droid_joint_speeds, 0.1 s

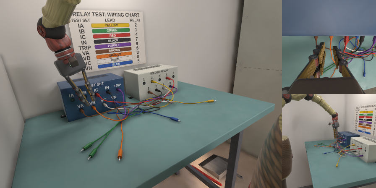R joints -17 46 22 55 -16 63 26, 752 156 101, -2 -26 -97, -1 -97 26, 22. Torso joints 300. Base. Camera 138 338 309, 76 -56 -32, -61 -79 -7

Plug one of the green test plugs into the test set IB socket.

[-0.03, -0.59, 0.21, 0.58, 0.25, -0.53, -1.31, 0.68, 0.000, 0.000, 0.000, 0.00]
